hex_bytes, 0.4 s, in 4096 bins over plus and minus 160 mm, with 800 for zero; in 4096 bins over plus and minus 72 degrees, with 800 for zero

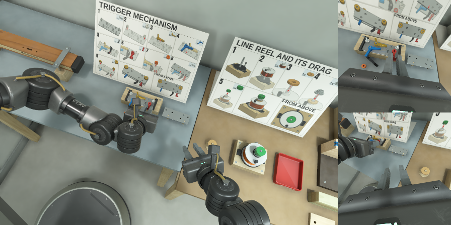R 134 697 187, -22 64 73, 96 0 29, 26. L -9 775 359, 24 62 75, 96 0 -30, 11. Base. Camera 843, 8 91 41, 100 -9 0

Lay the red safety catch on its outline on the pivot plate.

800800800800800800C477D17FC820800800800FEF800800800
